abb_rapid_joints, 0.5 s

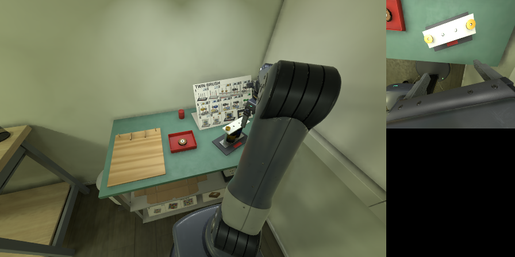R joints 37 27 76 0 77 -56, 429 -277 1078, 0 0 -100, 33 -94 0, 110. Torso joints 516. Base. Head -16 46. Camera 18 130 1543, 67 -19 -72, -28 -96 0
MoveAbsJ [37.0,27.5,75.9,0.1,76.8,-56.4], vmax, fine, tool0;
g_MoveTo 110.0;
Set_torso [516.5];
Set_base [0.0,0.0,0.0];
Set_head [-16.0,46.0];

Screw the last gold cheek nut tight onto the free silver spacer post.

Stop;
